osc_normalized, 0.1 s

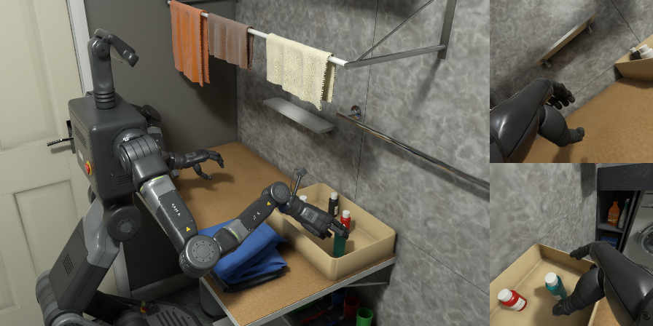R 513 -488 942, 68 14 -72, 20 -98 0, 96, tips 15 -8 124, 24 101 126, 6 105 125, -10 40 68, -21 39 61. L 387 51 927, 66 -11 -74, -73 13 -67, 50, tips 15 -14 124, 21 -79 125, 4 -80 125, -13 -80 122, -27 -82 109. Base. Camera -346 -1392 1806, 46 76 -46, 85 -52 -1

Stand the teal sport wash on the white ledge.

[0.014, 0.004, -0.019, 0.000, 0.000, 0.000, -0.54, 0.000, 0.017, 0.000, -0.001, -0.012, 0.001, 0.000, -0.025, 0.001, 0.000, 0.000, 0.000, 0.000, 0.000, 0.000, 0.000, 0.000, 0.000, 0.000, 0.000, 0.000, -0.05, 0.000, 0.000, 0.000, 0.000, 0.000, 0.000, 0.000, 0.000, 0.000, 0.000, 0.000, 0.000, 0.000, 0.000, 0.000, 0.000, 0.000, 0.000]
